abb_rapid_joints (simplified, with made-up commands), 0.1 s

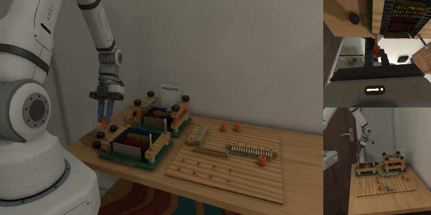R joints -31 32 119 -2 58 3, 361 174 142, -41 -27 -87, 50 -87 4, 19. Torso joints 535. Camera -41 -498 491, 66 65 -38, 69 -72 -2
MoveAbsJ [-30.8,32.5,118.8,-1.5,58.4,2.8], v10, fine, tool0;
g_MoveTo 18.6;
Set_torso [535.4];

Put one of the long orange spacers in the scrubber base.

MoveAbsJ [-31.1,33.3,118.8,-1.4,57.6,2.9], v40, fine, tool0;
g_MoveTo 0.1;
